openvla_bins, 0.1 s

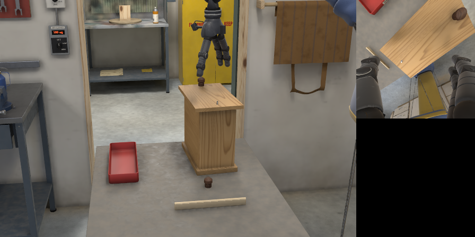R 128 -195 1707, 2 94 33, 55 -29 79, 152, tips 0 -92 177, 15 90 178, -15 91 178. Base. Camera 797, -1 -94 -34

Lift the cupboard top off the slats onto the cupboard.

130 141 118 129 155 137 255 128 128 128 128 128 128 128 128 128 128 128 128
